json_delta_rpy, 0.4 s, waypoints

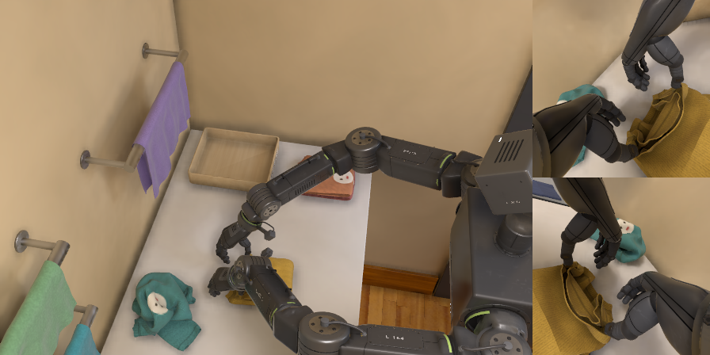R 638 -117 839, -11 4 -99, 90 43 -8, 40, tips 12 13 105, 17 66 105, 3 65 105, -10 66 102, -23 68 92. L 630 -19 840, -11 -6 -99, -96 25 9, 40, tips 13 -13 105, 18 -65 106, 3 -66 106, -11 -66 102, -23 -68 92. Base. Camera 395 707 2121, 13 -65 -75, -98 -19 0

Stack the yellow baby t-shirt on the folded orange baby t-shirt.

{"right": {"position": {"x": 17.0, "y": -0.2, "z": 4.4}, "rotation": {"roll": 2.3, "pitch": -4.4, "yaw": -0.2}, "thumb": {"thumb_x": 0.1, "thumb_y": 0.1, "thumb_z": 0.0}, "index": {"index_x": -0.1, "index_y": 0.6, "index_z": 0.1}, "middle": {"middle_x": 0.0, "middle_y": -0.1, "middle_z": 0.0}, "ring": {"ring_x": -0.5, "ring_y": 0.5, "ring_z": -0.3}, "little": {"little_x": 0.1, "little_y": 0.1, "little_z": 0.0}}, "left": {"position": {"x": 17.3, "y": 5.4, "z": 4.5}, "rotation": {"roll": -1.4, "pitch": -5.3, "yaw": 0.0}, "thumb": {"thumb_x": -0.1, "thumb_y": -0.1, "thumb_z": 0.0}, "index": {"index_x": 0.0, "index_y": 0.1, "index_z": 0.0}, "middle": {"middle_x": 0.0, "middle_y": -0.2, "middle_z": 0.0}, "ring": {"ring_x": 0.1, "ring_y": 0.5, "ring_z": 0.0}, "little": {"little_x": 0.4, "little_y": 0.5, "little_z": -0.1}}}
